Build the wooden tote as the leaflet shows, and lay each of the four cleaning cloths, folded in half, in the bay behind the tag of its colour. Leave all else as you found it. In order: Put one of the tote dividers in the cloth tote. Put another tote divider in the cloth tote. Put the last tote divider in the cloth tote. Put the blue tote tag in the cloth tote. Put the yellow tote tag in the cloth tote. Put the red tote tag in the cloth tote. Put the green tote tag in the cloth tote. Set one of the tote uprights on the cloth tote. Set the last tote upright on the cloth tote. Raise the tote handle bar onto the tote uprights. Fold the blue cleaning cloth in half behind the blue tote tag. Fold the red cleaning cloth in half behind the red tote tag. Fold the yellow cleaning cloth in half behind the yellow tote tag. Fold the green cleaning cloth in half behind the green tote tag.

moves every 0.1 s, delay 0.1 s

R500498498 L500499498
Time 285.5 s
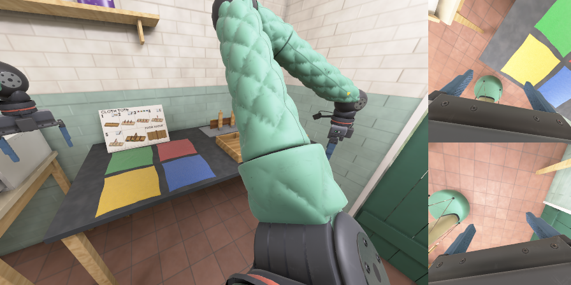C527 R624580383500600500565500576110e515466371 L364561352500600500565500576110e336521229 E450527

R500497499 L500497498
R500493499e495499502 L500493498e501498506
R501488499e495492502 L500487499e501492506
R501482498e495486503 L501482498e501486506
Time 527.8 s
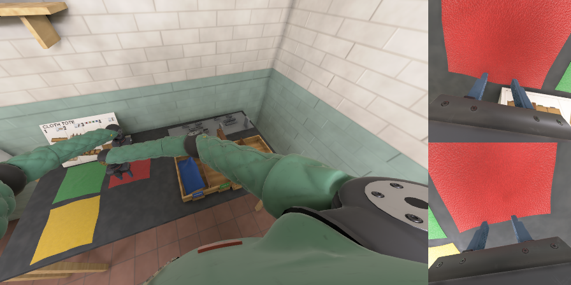C548 R364707361500600500596500529050e486615349 L349707410500600500404500471050e346595295 E480548

L503497500
hold
hold
R501506499 L500504500
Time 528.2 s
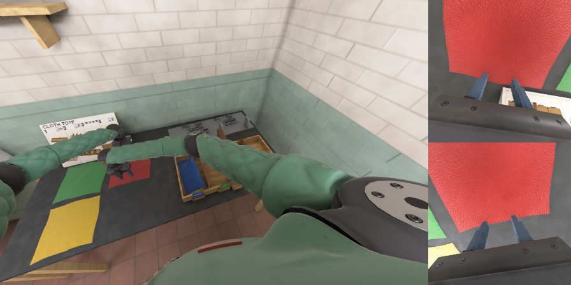C548 R365707361500600500596500529050e486615349 L350707411500600500404500471050e346595295 E480548

R501513499 L500511501
R501517499 L500516502
R501514501 L500515502
R502509500 L501508501
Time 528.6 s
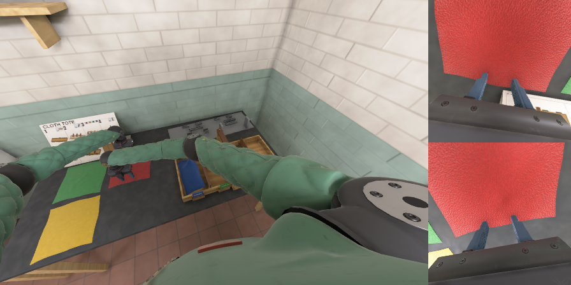C548 R364712362500600500596500529050e485617347 L349712412500600500404500471050e349597297 E480548

R502502499 L501501499
hold
hold
hold
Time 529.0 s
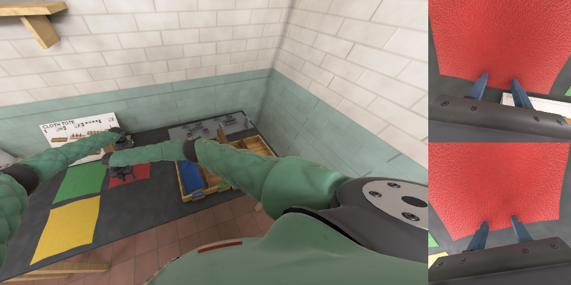C548 R364714362500600500596500529050e484618345 L349714412500600500404500471050e350599297 E480548

R501499499 L502499500
R501501499 L502501500
L501501499
R502501500 L501501498
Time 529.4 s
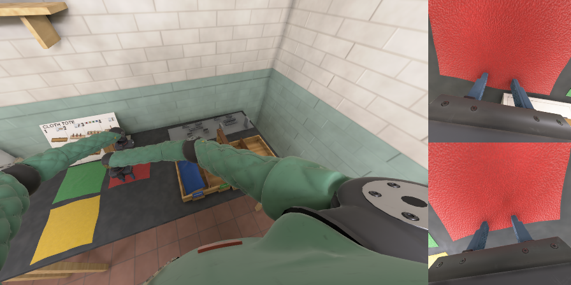C548 R364715362500600500596500529050e484618345 L349715412500600500404500471050e351599298 E480548

R502501500 L501501499
R502501499500500500495 L501501499500500500494
R502502499
hold
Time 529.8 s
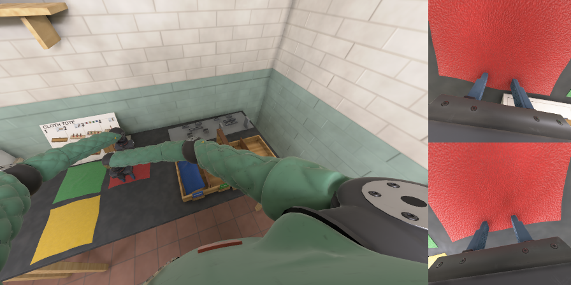C548 R364716362500600500596500529050e484619345 L349715412500600501404500471049e351600298 E480548

R502501499 L502502499
R502501499500500500494 L502502499500500500495
hold
R502501500500500500495 L502501499500500500494
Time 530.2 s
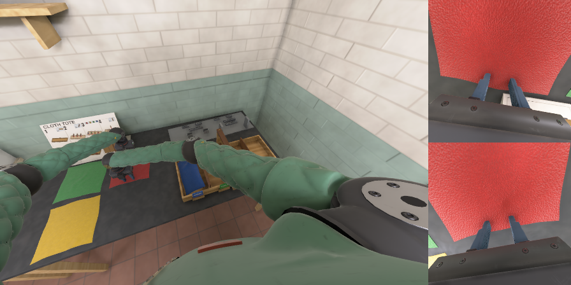C548 R364716362500600500596500529040e483619345 L348715412500600501404500471040e351600299 E480548

hold
R502500499501500500494 L502501499500500500494
hold
R502501499500500500494 L502501498500500500495
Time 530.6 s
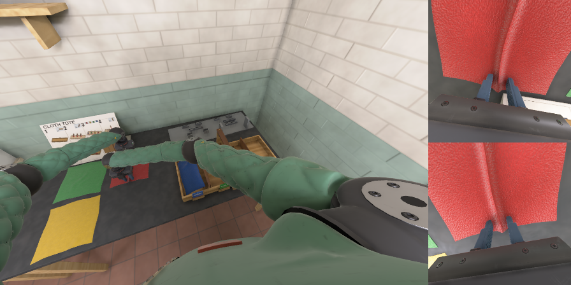C548 R364715362500600500596500529030e483619345 L348715412500600501404500471030e351600299 E480548

hold
R502500500500500500495 L502500499500500500494
hold
R502501500500500500494 L502501499499500500495
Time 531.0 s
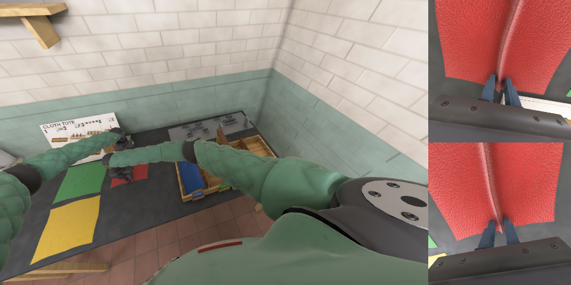C548 R364715362500600500596500529020e483619345 L349715412500600501404500471020e351600299 E480548

hold
R502500499500500500495 L502501498500500500494
hold
R502501499501500500495 L502501498500500500495
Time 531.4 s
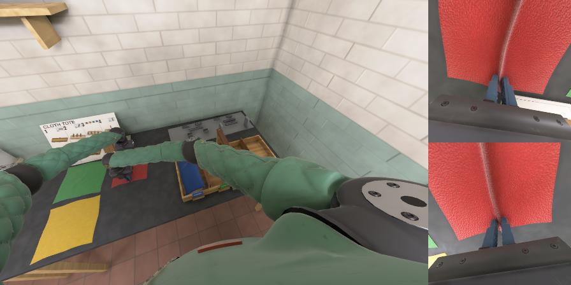C548 R364715362500600500596500529010e483619344 L348715412500600500404500471009e351600299 E480548

R502501499501500500495 L502501498500500500495
hold
R502500499
hold
hold
R502501499
hold
hold
R502500499
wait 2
R502501499
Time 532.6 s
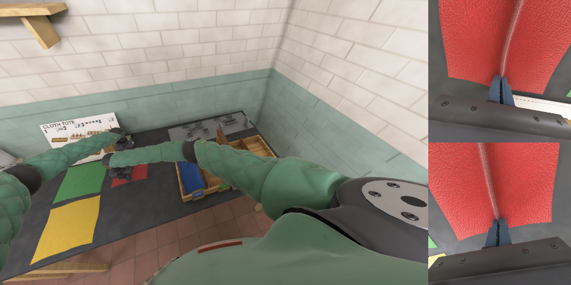C548 R364715362500600501596500529003e483619345 L349715412500600501404500471002e351600298 E480548

hold
hold
hold
R502500499
hold
R502501499
hold
hold
hold
R502500499 L502502498
hold
R502501499 L502501498
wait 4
R502500499
hold
R502501499
hold
hold
hold
R502500499
L502502498
R502501499
L502501498
hold
hold
hold
R502500499
hold
hold
R502501499
hold
hold
hold
R502500499
L502502498
R502501499
L502501498
hold
hold
R502496499 L502497498
R502491499 L502492498
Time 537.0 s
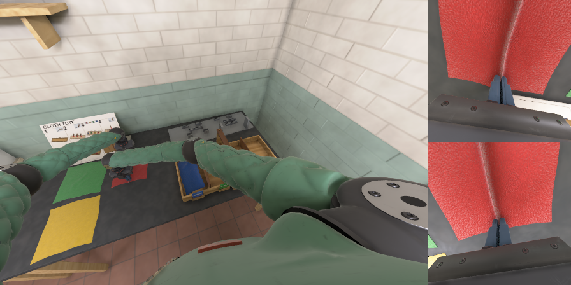C548 R364715362500600501596500529003e483619344 L349715412500600501404500471002e351600298 E480548

R502484499 L502484499
R502477499 L502476499
R502471499 L502470498
R502466499 L502466498
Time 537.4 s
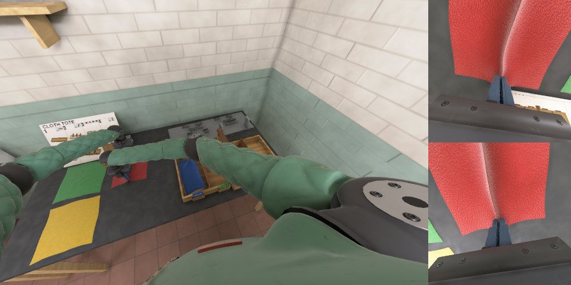C548 R365708361500600501596500529003e487616348 L350708411500600500404500471002e347595296 E480548

R501460499e497485507 L502461499
R502458498e497483509 L503458500
R505457500e501483510 L505456499
R510457500e505484512 L508457499
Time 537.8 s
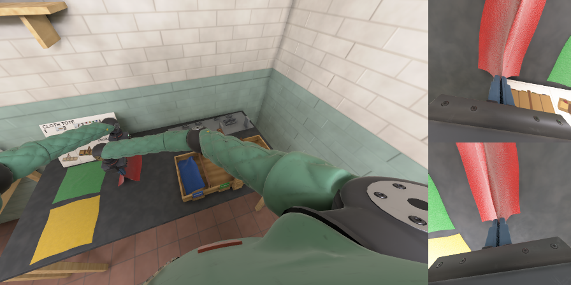C548 R365691362500600501596500529003e490609355 L350691411500600501404500471002e341586293 E480548

R516458500499499500500e510486514 L514459499499499500500
R523460501499497500500e516487517 L518460499499497500500
R529463502500496500500e521488518 L524462500500496500500
R533465502500496500500e524489518 L526464500500496500500
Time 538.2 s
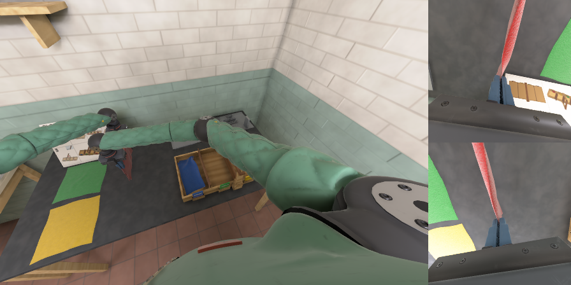C548 R372677362500600501595500532003e497604362 L355677411500600500405500469002e338580292 E480548

R536465503500496500500e527489518 L528465500500496500500
R536466503499496500500e527489517 L529466500499496500500
R538468503499496499500 L531467499500496500500
R539472502500496499500 L532470499500496500500
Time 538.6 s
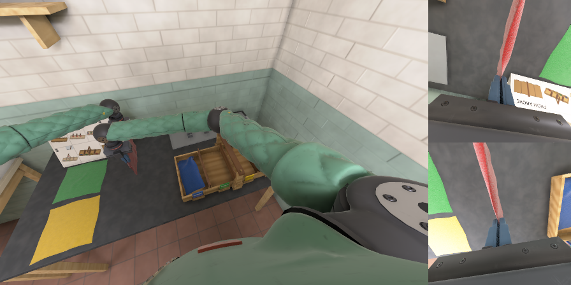C548 R385663363499600501593501537003e511599371 L366664411500600500407500463002e336574292 E480548

R542474502500495499500 L533474499500495500500
R544478503500494500500 L536477499499494500500
R548482504499494500500e539492513 L537481498500494500500
R550485503499494500500 L539484497500494500500
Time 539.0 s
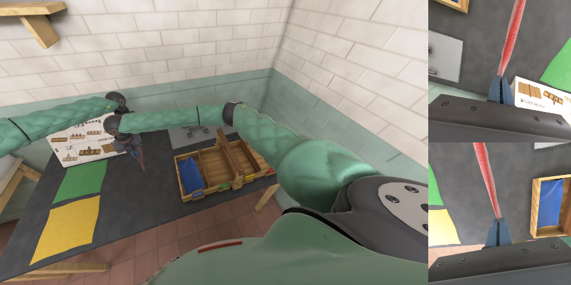C548 R402654364499600501590500544003e526595377 L379654411499600500410499456002e337570294 E480548

R551486503500493499500 L540486497500494500500
R550487503500493499500 L540486498500493499500e515499519
R549487504500493499500 L539487497500493499500
R550487504499493500500 L540486497500493500500
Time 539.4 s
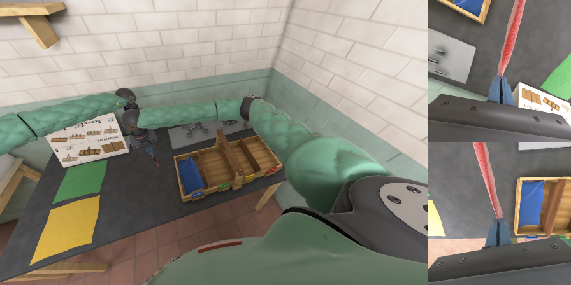C548 R422648366499600501586500552003e545592381 L394649410500600500414500448002e339568297 E480548

R551488503499493500500e545493503 L541487496499493500500
R551488504500494499500e544491502 L540486497499494500500
R550487504500494499500e545489501 L541487497500494500500
R549487504500493500500 L541487496500493500500
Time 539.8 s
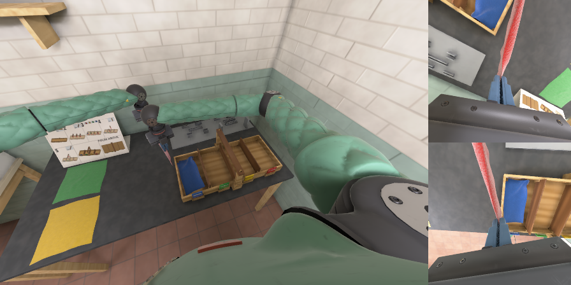C548 R441644367500600501580500560003e564588383 L410644409500600500419500441002e343566302 E480548

R548487504500493500500 L539487496500493500500
R545487503500494499500 L536487497500494500500
R541488503500495499500 L533488497500495500500
R536490503500495499500 L530489496500495500500
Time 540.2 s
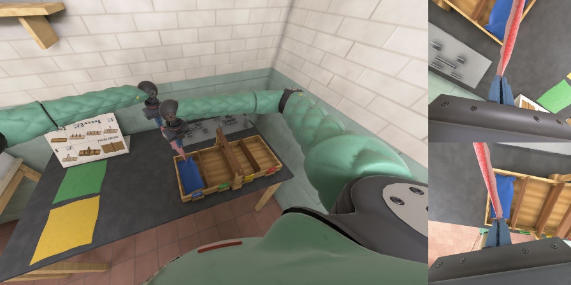C548 R460639369499600501574500567003e583583381 L425639408500600500425500433002e347565308 E480548

R531492503499496500500 L525491497500496500500
R526492502499496500500e524491495 L521492497500496500500
R523493501500497499500e520491496 L519493497500497499500
R518494500500498499500 L515494497500497499500
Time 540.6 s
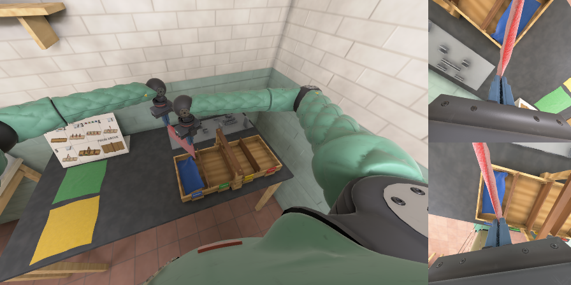C549 R472636370499600500570500571003e597580379 L435636407499600500430499429002e351564312 E480548

R512495500500498500500 L510496497
R508496500 L507496497500499500500
R504497499 L504497498
hold
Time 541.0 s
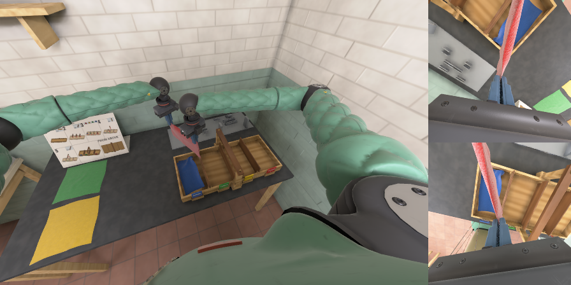C548 R477634371499600500569500573003e603578377 L439635406500600500431500428002e353564314 E480548

hold
hold
hold
R499499498
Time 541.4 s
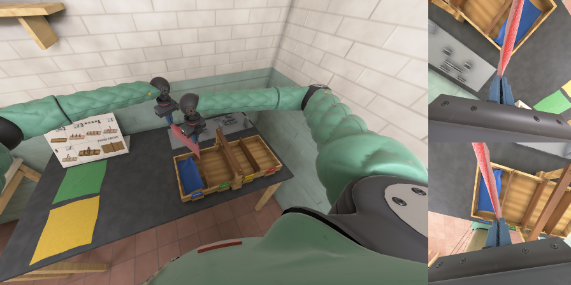C549 R478634371499600500569500573003e604578377 L440635407500600500431500428002e354564314 E480548

R498499497 L498499497
L497499497
hold
hold
